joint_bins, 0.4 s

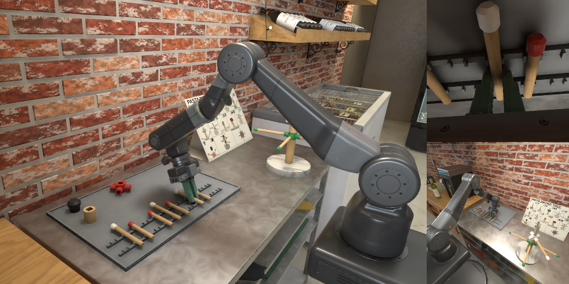R joints -10 67 61 4 77 8, 596 43 27, -43 0 -90, -1 -100 0, 11. Torso joints 539. Base. Camera 18 759 577, 54 -76 -35, -81 -59 5

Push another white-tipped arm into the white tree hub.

128 122 129 128 133 129 0 128 128 128 128
